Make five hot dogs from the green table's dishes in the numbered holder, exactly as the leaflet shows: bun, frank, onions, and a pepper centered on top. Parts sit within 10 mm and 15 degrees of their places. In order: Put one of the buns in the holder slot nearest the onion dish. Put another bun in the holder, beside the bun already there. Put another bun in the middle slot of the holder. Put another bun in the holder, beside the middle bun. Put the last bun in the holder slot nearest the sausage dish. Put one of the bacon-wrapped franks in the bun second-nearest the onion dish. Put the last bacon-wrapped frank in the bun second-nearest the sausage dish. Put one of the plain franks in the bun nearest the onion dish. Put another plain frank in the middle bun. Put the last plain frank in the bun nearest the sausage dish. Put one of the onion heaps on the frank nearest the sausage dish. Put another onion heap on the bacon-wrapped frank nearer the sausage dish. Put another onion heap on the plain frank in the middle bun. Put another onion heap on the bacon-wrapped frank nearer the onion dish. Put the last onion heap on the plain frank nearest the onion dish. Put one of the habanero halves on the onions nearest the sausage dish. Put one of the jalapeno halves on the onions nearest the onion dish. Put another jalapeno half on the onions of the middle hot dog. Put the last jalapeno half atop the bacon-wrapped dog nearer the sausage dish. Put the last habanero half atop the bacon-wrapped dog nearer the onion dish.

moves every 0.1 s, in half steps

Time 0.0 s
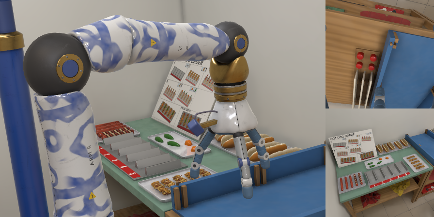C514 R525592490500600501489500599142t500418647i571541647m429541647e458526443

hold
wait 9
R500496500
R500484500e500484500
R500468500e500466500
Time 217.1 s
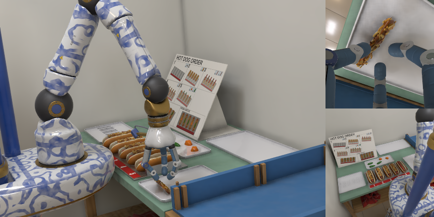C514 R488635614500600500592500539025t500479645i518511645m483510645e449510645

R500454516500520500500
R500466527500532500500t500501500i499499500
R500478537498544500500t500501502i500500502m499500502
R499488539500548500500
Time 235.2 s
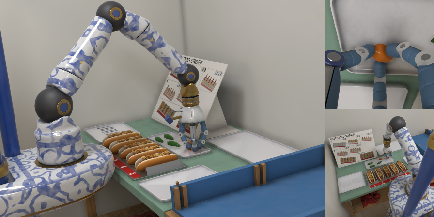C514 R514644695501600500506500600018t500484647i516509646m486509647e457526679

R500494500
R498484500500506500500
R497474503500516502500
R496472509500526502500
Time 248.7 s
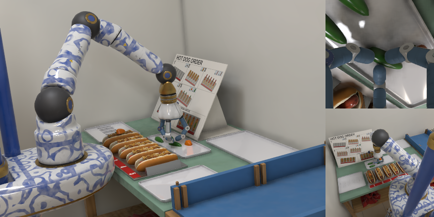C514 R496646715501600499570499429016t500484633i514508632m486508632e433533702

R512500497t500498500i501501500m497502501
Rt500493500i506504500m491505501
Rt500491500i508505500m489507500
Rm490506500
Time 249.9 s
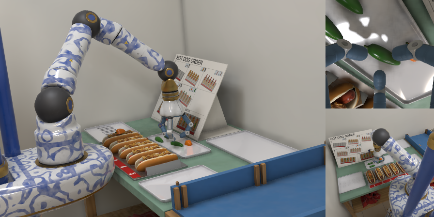C514 R497643715501600500570499429036t500474633i522513632m477513632e433532701

hold
hold
R498502500t500498500i502501500m499501500
R498504500t500497500m498501500
R496510501502500502500i502501500
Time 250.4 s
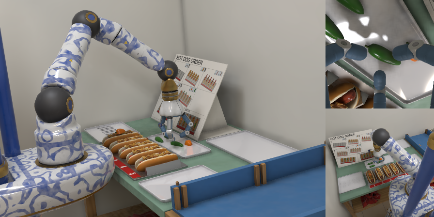C514 R497644715501600500570499429038t500473633i523514632m477513633e433532701

R496516501
R498520500
R498520500
R500516500
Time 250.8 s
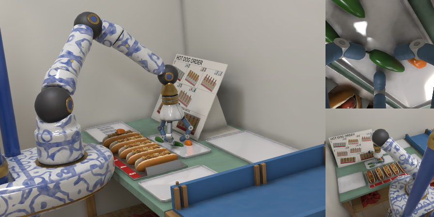C514 R496648716500600500570500429041t500471633i524514632m476514633e434534702

R500510498
hold
hold
R498504500
R496506499t500504500i498499500m502499500
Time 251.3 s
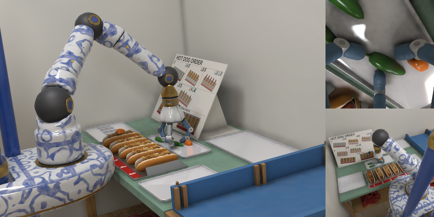C514 R496649716500600501570500429041t500471632i524514632m476514632e435534702

Rt500506500i496498500m504498500
hold
R498504500i497498501m503498501
Rt500502501i497498501m503498501
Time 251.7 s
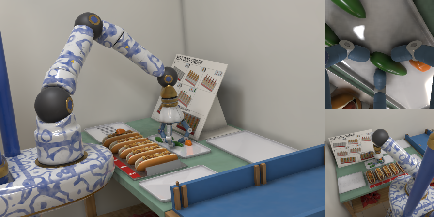C514 R496649715500600501570501429031t500477632i521512632m480512632e434534702

Ri497498501m503498501
Rt500502501i496498501m503498501
Rt500503501i496498501m504498501
Ri496498500m504498500
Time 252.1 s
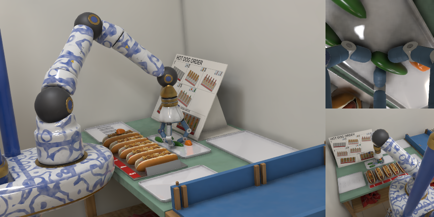C514 R496649715500600501570500429025t500479632i518510632m482510632e434534702

Rt500504500i501500500m499500500
Rt500502498i495497497m504498497
Rt500507495i488493492m512493492
Rt500511492i481489486m519489486
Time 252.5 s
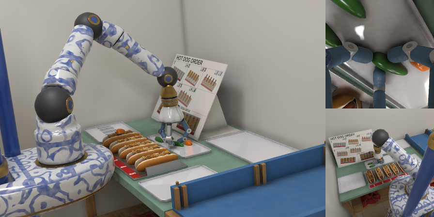C514 R496649715500600501570500429023t500482632i517509632m482509632e434534702

Rt500513492i480489485m520489485
Rt500511493i482491487
Rt500510495i484493490m515493490
Rt500510494i484492489m516492489
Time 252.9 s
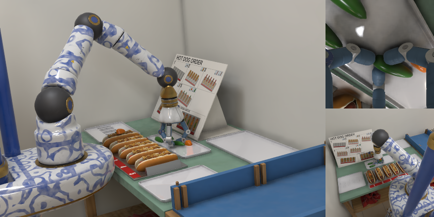C514 R496649716500600501570500429015t500485630i514507630m486506630e434534702

Rt500511493i483492488m517492488
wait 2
R500498500t500507495i487494491m513494491
R500492500498498500500t500505497i490496495m510496495
R502482498498494500500t500502498i494498497m507498497
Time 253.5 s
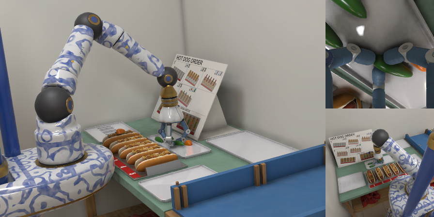C514 R496649715500600500571500429015t500485631i514507631m486506630e434534702

R501472496500486500500t500498500i499501500m501501500
R504470489500472500500t500498501m501501500e495482487
R508472482498460500500
R513482475498450500500
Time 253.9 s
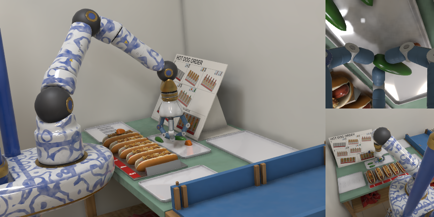C514 R497643713500600500583500444018t500483631i515508632m484507632e434530699

R515492468500444500500
R517496465500440500500
R514496464498440502500
R510490463498446502500
